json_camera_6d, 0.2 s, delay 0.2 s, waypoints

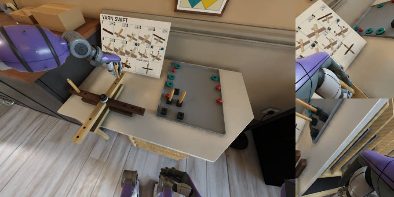R 59 285 390, -93 -21 32, 35 -18 92, 4, tips 15 37 125, 21 56 125, 4 56 125, -12 57 122. L -165 -135 559, -1 55 84, -67 62 -41, 5, tips 16 -36 125, 25 -55 126, 6 -57 125, -10 -42 59. Base. Head 7 56. Camera 495, 0 -56 -83
{"right": {"position": [0.059, 0.285, 0.390], "rotation": [0.132, -0.962, -0.237, 0.352, -0.178, 0.919], "gripper": 0.004, "thumb": [0.015, 0.037, 0.125], "index": [0.021, 0.056, 0.125], "middle": [0.004, 0.056, 0.125], "ring": [-0.012, 0.057, 0.122]}, "left": {"position": [-0.165, -0.135, 0.559], "rotation": [0.747, 0.560, -0.360, -0.665, 0.621, -0.414], "gripper": 0.005, "thumb": [0.016, -0.036, 0.125], "index": [0.025, -0.055, 0.126], "middle": [0.006, -0.057, 0.125], "ring": [-0.010, -0.042, 0.059]}, "base": [0.000, 0.000, 0.000], "head": [0.118, 0.980]}

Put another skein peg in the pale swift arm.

{"right": {"position": [0.059, 0.285, 0.390], "rotation": [0.127, -0.963, -0.237, 0.346, -0.181, 0.921], "gripper": 0.004, "thumb": [0.016, 0.038, 0.124], "index": [0.021, 0.056, 0.125], "middle": [0.004, 0.057, 0.125], "ring": [-0.012, 0.057, 0.122]}, "left": {"position": [-0.165, -0.132, 0.563], "rotation": [0.738, 0.564, -0.371, -0.675, 0.612, -0.412], "gripper": 0.000, "thumb": [0.017, -0.044, 0.123], "index": [0.023, -0.051, 0.125], "middle": [0.006, -0.055, 0.124], "ring": [-0.010, -0.042, 0.058]}, "base": [0.000, 0.000, 0.000], "head": [0.119, 0.980]}
